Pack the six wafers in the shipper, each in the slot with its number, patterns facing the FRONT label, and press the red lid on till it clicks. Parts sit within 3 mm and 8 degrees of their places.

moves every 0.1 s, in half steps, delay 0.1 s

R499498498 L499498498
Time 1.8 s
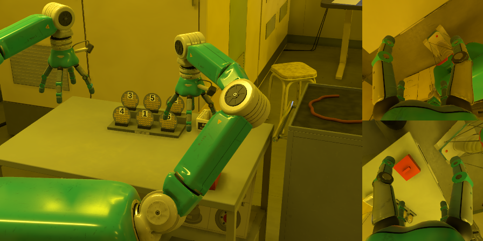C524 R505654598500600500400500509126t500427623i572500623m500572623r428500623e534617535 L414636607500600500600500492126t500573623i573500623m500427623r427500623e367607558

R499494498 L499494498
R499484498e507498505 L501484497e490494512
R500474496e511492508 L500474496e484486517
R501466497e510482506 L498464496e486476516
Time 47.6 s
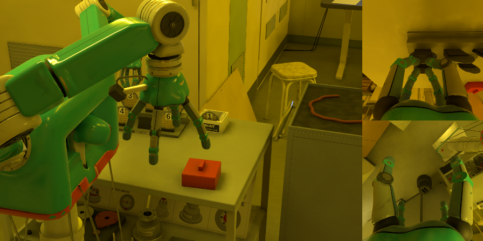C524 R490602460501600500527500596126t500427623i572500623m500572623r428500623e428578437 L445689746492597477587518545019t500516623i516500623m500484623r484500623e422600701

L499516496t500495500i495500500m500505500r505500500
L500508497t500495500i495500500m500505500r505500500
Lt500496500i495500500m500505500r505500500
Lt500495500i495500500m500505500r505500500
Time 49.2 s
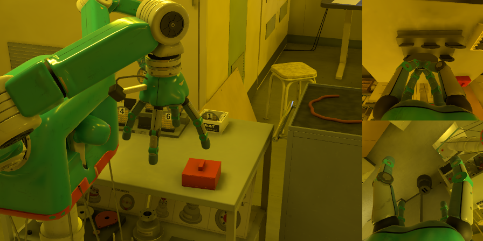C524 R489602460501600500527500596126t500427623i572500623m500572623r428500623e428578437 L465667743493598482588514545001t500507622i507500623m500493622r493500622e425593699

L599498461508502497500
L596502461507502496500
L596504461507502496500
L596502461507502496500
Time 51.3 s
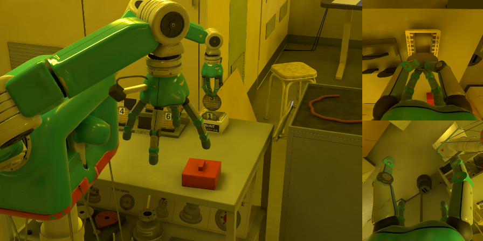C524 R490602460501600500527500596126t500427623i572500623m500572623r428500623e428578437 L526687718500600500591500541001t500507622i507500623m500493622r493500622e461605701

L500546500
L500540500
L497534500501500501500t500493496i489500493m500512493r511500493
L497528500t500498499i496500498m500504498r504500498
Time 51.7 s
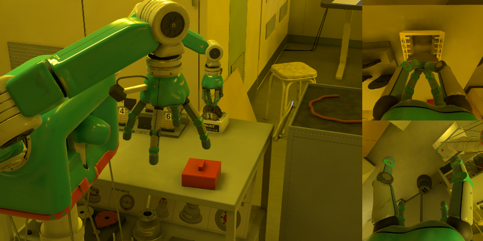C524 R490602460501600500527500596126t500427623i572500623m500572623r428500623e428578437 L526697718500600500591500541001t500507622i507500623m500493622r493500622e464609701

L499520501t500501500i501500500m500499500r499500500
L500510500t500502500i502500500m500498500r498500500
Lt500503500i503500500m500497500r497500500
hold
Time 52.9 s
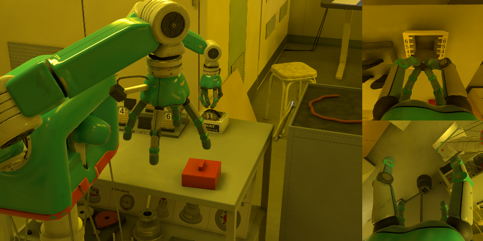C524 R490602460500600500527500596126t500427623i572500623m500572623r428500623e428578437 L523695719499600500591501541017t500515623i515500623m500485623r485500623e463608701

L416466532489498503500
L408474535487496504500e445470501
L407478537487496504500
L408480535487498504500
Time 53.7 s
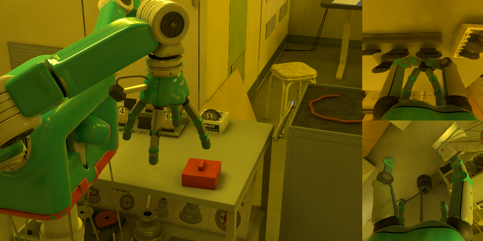C524 R490602460501600500527500596126t500427623i572500623m500572623r428500623e428578437 L484685734494598482588514545019t500516623i516500623m500484623r484500623e443595701

L419494530493498504500
L442502518496498501500
L466506508499498501500
L484504504
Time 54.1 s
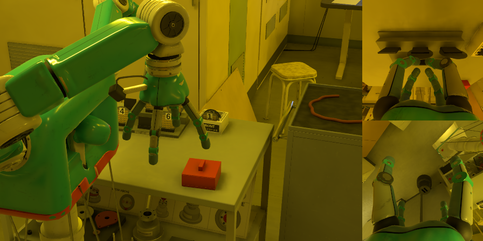C524 R489602460501600500527500596126t500427623i572500623m500572623r428500623e428578437 L469684739493597477587517545019t500516623i516500623m500484623r484500623e439594701

hold
hold
hold
L500506497
L500514494499500501500
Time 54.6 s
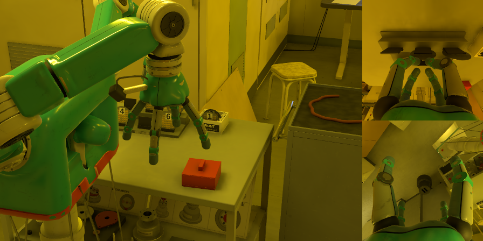C524 R490602460501600500527500596126t500427623i572500623m500572623r428500623e428578437 L468685740492597477587518546019t500516623i516500623m500484623r484500623e438594701

L499524493
L499530493t500497500i496500500m500503500r503500500
L499524493m500504500r504500500
L499516496t500496500i495500500m500504500
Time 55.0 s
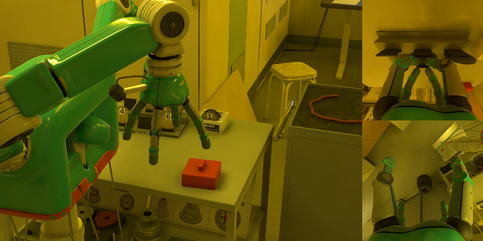C524 R490602460501600500527500596126t500427623i572500623m500572623r428500623e428578437 L468690738491597477587519545019t500516623i515500623m500484623r484500623e441596701

Lt500496500i495500500m500505500r504500500
Li495500500m500505500r504500500
L499498501t500496500i495500500m500505500r504500500
Lt500496501i495500500m500505500r505500500
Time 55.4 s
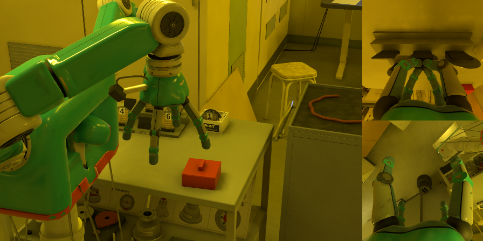C524 R490602460501600500527500596126t500427623i572500623m500572623r428500623e428578437 L468692738491597477587519545009t500511623i510500623m500489623r488500623e441596702

Lt500496501i498500500r505500500
L500496500t500499500i500500499m500500499r503500500
L500486503t500496497i491500495m500508496r506500496
L501470507t500492494i485500491m500514492r512500492
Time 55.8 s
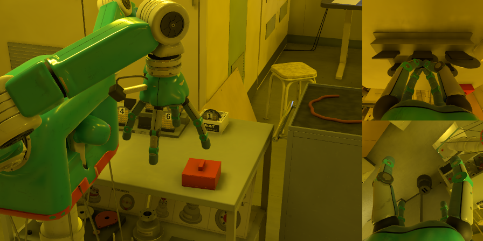C524 R490602460501600500527500596126t500427623i572500623m500572623r428500623e428578437 L468692738491597477587519545004t500508624i509500624m500491624r491500624e441596702

L503444514t500489492i481500488m500518489r516500489e480490497
L508424517t500490494i483500490m500516490
L527420513503502497500i483500490r514500491
L548426506506502497500
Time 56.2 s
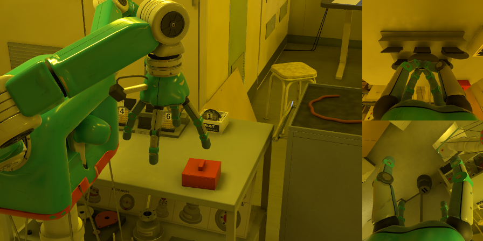C524 R490601460501600500527500596126t500427623i572500623m500572623r428500623e428578437 L470681740491597477587518545001t500507622i507500623m500493623r493500622e438594701

L572448490508502497500
L589476479508502497500
L595496473510504496500
L595508471511504494500
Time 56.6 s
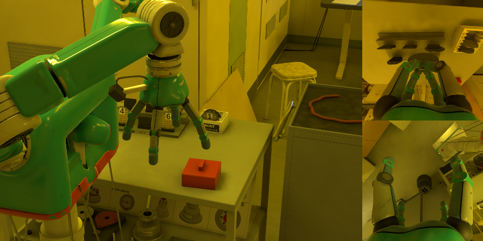C524 R489602460501600500527500596126t500427623i572500623m500572623r428500623e428578437 L485670739493598483588514545001t500507622i506500623m500493623r493500622e440592700

L593514466511502494500
L592516465513502496500
L592518468511504497500
L591522469510504496500
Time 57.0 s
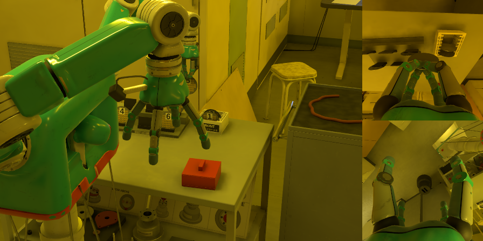C524 R490602460501600500527500596126t500427623i572500623m500572623r428500623e428578437 L506673732496600492590507543001t500507622i506500623m500493623r493500622e449596701

L584524470508502494500
L572524473507502496500
L551522483
L530520490
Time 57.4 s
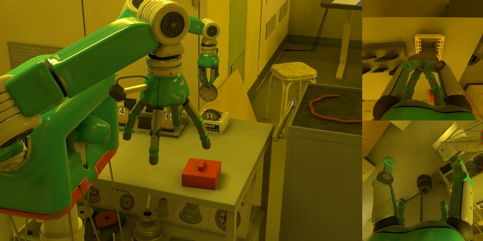C524 R490602460501600500527500596126t500427623i572500623m500572623r428500623e428578437 L524679725499600498591502542001t500507622i506500623m500493623r493500622e460604701

L510510496501500499500
hold
hold
hold
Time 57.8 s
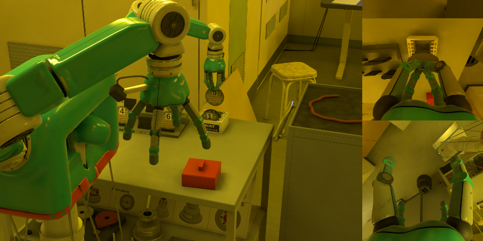C524 R490602460501600500527500596126t500427623i572500623m500572623r428500623e428578437 L528682724499600499591501541001t500507622i506500623m500493623r493500622e463607701

hold
L500498500
L499502501
L499512501
L499528501503502500500
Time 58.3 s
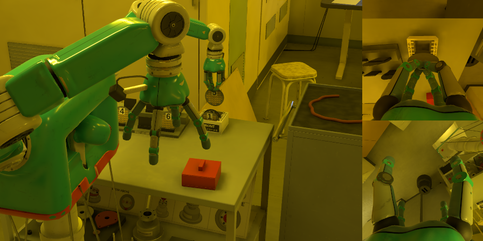C524 R490602460501600500527500596126t500427623i572500623m500572623r428500623e428578437 L528683724499600499591501541001t500507622i506500623m500493623r493500622e463607701

L499542501
L499548501
L499548501
L497544500
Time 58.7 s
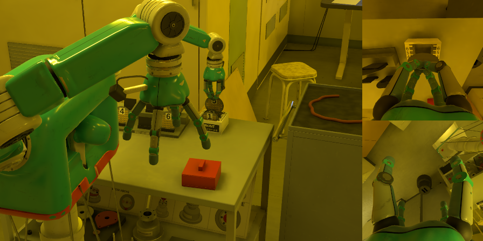C524 R490602460501600500527500596126t500427623i572500623m500572623r428500623e428578437 L528693724499600501591500541001t500507622i506500623m500493623r493500622e465610701

L499538499
L499530501t500495497i491500495m501508495r507500496
L499524501t500501500i499500500m500501500r501500500
L497516500t500502500i501500500m500499500r499500500
